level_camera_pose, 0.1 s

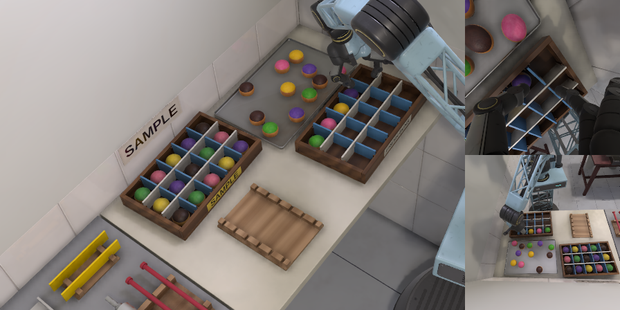R 197 1418 1420, 31 95 4, 94 -31 14, 49, tips 0 -37 176, 30 123 159, 0 35 178, -30 124 157. Base. Camera 1508, -10 77 63, 99 13 0
R549855605531595504594469514049t500500500i500500500m500500500r500500500 B500500500

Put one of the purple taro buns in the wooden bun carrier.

R549856605531595504594469514063t500493500i500502498m500507500r500499501
